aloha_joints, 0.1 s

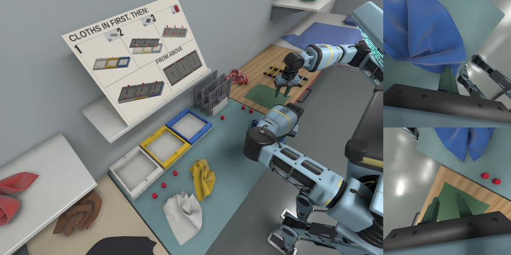R joints 120 54 -97 103 93 -88 -81, 500 -292 140, -1 0 -100, 77 64 -1, 39. L joints 109 -1 -103 95 83 -79 27, 377 -80 26, 0 2 -100, -95 -32 -1, 0. Torso joints 428. Base. Camera 282 596 821, 50 -42 -76, -71 -69 -9
[1.903, -0.021, -1.799, 1.663, 1.454, -1.376, 0.464, 0.00, 2.098, 0.940, -1.686, 1.799, 1.627, -1.532, -1.415, 0.36, 0.428, 0.000, 0.000, 0.000]

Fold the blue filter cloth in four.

[1.902, -0.020, -1.799, 1.663, 1.454, -1.375, 0.464, 0.36, 2.098, 0.940, -1.686, 1.799, 1.627, -1.532, -1.415, 0.36, 0.428, 0.000, 0.000, 0.000]
